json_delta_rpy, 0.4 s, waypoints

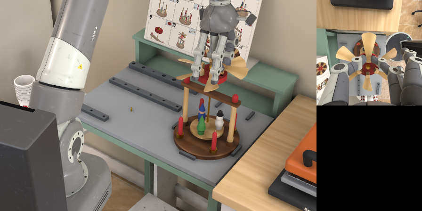R 603 -237 315, -10 -16 -98, -96 28 5, 9, tips 0 -19 176, 30 95 176, 0 13 178, -30 98 176. Camera -658 -502 1095, 76 28 -59, 35 -94 2

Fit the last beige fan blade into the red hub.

{"arm": {"position": {"x": 0.5, "y": 0.2, "z": -4.9}, "grip": 0.00, "thumb": {"thumb_x": 0.0, "thumb_y": 7.4, "thumb_z": -2.6}, "index": {"index_x": 0.0, "index_y": -0.2, "index_z": 0.1}, "middle": {"middle_x": 0.0, "middle_y": -11.3, "middle_z": -4.5}, "ring": {"ring_x": 0.0, "ring_y": 0.1, "ring_z": 0.0}}}
